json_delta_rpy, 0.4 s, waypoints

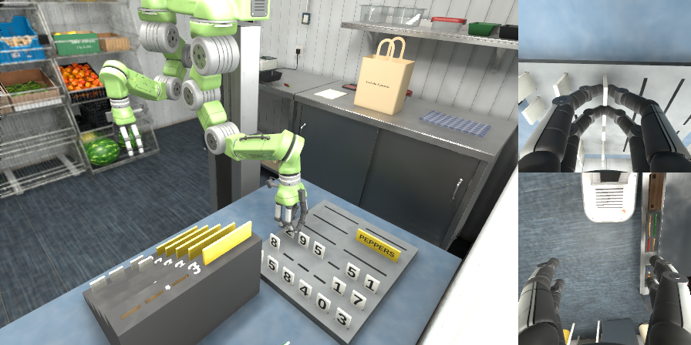R 314 -48 162, 0 0 -100, 0 100 0, 126, tips 18 -74 147, 18 74 147, -18 74 147, -18 -74 147. L 59 566 67, -2 17 -98, -99 -10 0, 0, tips 18 9 146, 18 -7 145, -18 -5 146, -18 5 146. Base. Camera 594 1031 678, -55 -65 -52, -78 63 4

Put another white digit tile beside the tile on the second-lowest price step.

{"right": {"position": {"x": -0.1, "y": 0.0, "z": 0.0}}, "left": {"position": {"x": -0.1, "y": 0.0, "z": 15.5}, "rotation": {"roll": 0.1, "pitch": -0.1, "yaw": -0.1}, "thumb": {"thumb_x": -0.1, "thumb_y": -15.5, "thumb_z": -8.0}, "index": {"index_x": 0.0, "index_y": 22.7, "index_z": -12.8}, "middle": {"middle_x": 0.0, "middle_y": 25.7, "middle_z": -15.0}, "ring": {"ring_x": 0.0, "ring_y": -25.7, "ring_z": -14.9}}, "base": {"forward": 0.2, "left": 0.0, "turn_left": 0.0}}
